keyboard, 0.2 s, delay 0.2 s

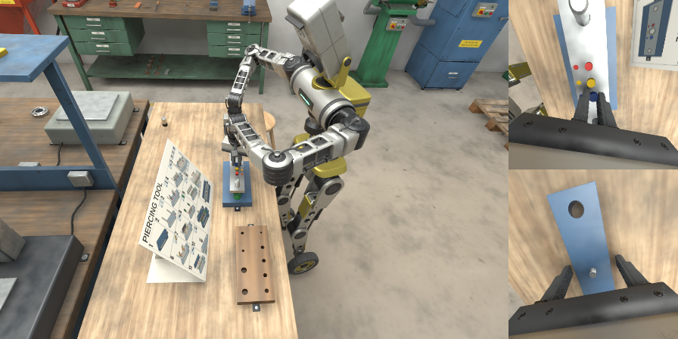R -53 909 1100, 0 100 0, -100 0 -7, 79. L -30 811 797, 0 100 0, -96 0 27, 14. Base. Camera 921, 4 73 69, 100 -5 0

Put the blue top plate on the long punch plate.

R> x31 L> x14
